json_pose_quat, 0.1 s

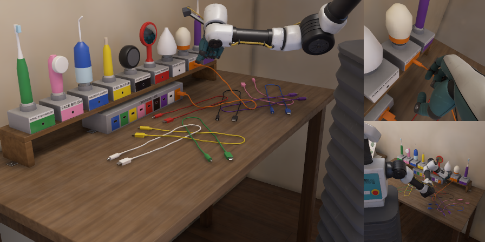R 412 -609 134, 33 -18 -93, -46 -89 1, 16, tips 17 25 107, 17 69 108, 7 43 74, -10 41 63, -21 39 59. Base. Camera 614 911 533, -8 -92 -38, -100 9 -1
{"arm": {"position": [0.412, -0.609, 0.134], "rotation": [0.050, 0.954, -0.230, 0.184], "gripper": 0.016, "thumb": [0.017, 0.025, 0.107], "index": [0.017, 0.069, 0.108], "middle": [0.007, 0.043, 0.074], "ring": [-0.010, 0.041, 0.063], "little": [-0.021, 0.039, 0.059]}, "base": [0.000, 0.000, 0.000]}

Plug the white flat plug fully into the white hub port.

{"arm": {"position": [0.443, -0.557, 0.119], "rotation": [0.032, 0.968, -0.155, 0.193], "middle": [0.007, 0.043, 0.075], "ring": [-0.010, 0.041, 0.065]}}
